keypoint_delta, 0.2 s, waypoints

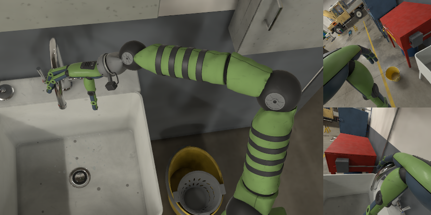R -162 1050 538, -30 92 -25, -93 -22 29, 118, tips 15 -28 141, 23 111 144, 6 111 144. L -129 913 -43, 0 100 0, 98 0 18, 118, tips 15 27 141, 23 -110 144, 6 -110 144. Camera 2199, 8 89 44, 100 -9 0

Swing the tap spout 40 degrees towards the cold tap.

R545499511i500500500m500500500 L500500500500500500500500500
